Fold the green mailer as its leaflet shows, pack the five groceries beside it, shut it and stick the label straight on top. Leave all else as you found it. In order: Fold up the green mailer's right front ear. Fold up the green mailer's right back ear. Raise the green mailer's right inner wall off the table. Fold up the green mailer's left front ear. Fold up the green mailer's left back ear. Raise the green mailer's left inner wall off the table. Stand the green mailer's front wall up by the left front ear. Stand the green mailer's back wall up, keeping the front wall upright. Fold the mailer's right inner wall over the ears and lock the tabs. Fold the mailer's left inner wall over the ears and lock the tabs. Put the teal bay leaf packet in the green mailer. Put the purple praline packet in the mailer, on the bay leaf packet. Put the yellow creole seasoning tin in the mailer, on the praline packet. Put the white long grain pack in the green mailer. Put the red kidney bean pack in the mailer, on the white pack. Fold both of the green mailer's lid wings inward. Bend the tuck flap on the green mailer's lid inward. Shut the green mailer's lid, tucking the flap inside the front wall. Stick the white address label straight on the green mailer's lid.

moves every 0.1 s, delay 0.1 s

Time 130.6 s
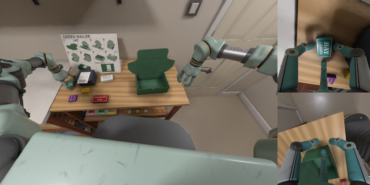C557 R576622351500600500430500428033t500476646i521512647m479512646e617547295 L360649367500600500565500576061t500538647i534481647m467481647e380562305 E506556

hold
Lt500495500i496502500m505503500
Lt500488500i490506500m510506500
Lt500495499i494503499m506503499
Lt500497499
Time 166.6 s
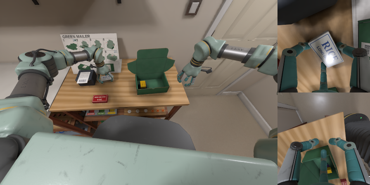C557 R576621351500600500430500429033t500476646i521512647m479512646e617546295 L432648380500600500476500597073t500546647i538477647m463477647e402563321 E506556

Lt500489497i489509497m511509497
L500496499t500486498i487510497m513510497
L500491499t500482497i487510497m515511497
L500478499t500481497i490510497m511511497
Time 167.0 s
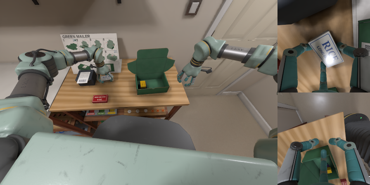C557 R576621351500600500430500428033t500476646i521512647m479512646e617546295 L432648380500600500476500597067t500546646i533478646m467479646e402563321 E506556

L500462498t500483497i492512497m507511497
L500460498i493513497m504512498
L500472498
L500488498i493514497m503513498
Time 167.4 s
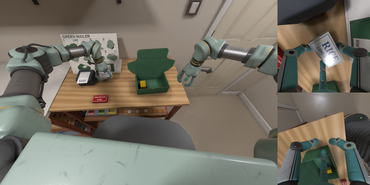C557 R576621351500600500430500428033t500476646i521512647m479512646e617546295 L432638380500600500476500597063t500545647i532478646m471480645e400557321 E506556

hold
Li495515497
hold
L503485497i496514498m503512498
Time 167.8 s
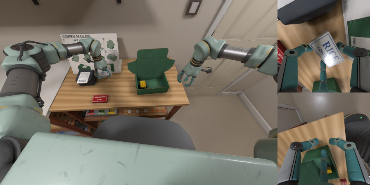C557 R576621351500600500430500428033t500476646i521512647m479512646e617546295 L432636380500600500476500597063t500546647i531479646m470481646e399555321 E506556

L507462494
L520453487500501500500i497514498m501512498
L538464475500502500500
L554483465500504500500
